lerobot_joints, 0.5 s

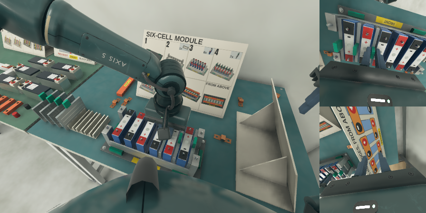R joints 97 93 -75 124 -78 108 -117, 302 -401 232, 0 0 -100, -49 -87 0, 33. L joints 116 1 -118 105 -69 58 66, 346 -47 109, 1 -1 -100, 43 90 0, 14. Torso joints 404. Base. Head -5 47. Camera 108 -6 491, 68 -6 -73, -8 -100 0
{"right_j1.pos": 96.9, "right_j2.pos": 92.8, "right_j3.pos": -75.4, "right_j4.pos": 124.1, "right_j5.pos": -77.9, "right_j6.pos": 107.9, "right_j7.pos": -117.2, "right_grip.pos": 30, "left_j1.pos": 116.3, "left_j2.pos": 0.6, "left_j3.pos": -118.4, "left_j4.pos": 105.1, "left_j5.pos": -68.5, "left_j6.pos": 58.0, "left_j7.pos": 66.3, "left_grip.pos": 13, "t1.pos": 403.9, "forward.pos": 0.0, "left.pos": 0.0, "turn_left.pos": 0.0, "pan.pos": -4.7, "tilt.pos": 47.2}

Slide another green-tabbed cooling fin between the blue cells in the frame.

{"right_j1.pos": 96.9, "right_j2.pos": 92.8, "right_j3.pos": -75.4, "right_j4.pos": 124.1, "right_j5.pos": -77.8, "right_j6.pos": 107.9, "right_j7.pos": -117.2, "right_grip.pos": 30, "left_j1.pos": 117.1, "left_j2.pos": 1.2, "left_j3.pos": -117.8, "left_j4.pos": 105.5, "left_j5.pos": -68.0, "left_j6.pos": 58.7, "left_j7.pos": 66.1, "left_grip.pos": 17, "t1.pos": 403.8, "forward.pos": -0.1, "left.pos": 0.0, "turn_left.pos": 0.0, "pan.pos": -4.7, "tilt.pos": 47.2}
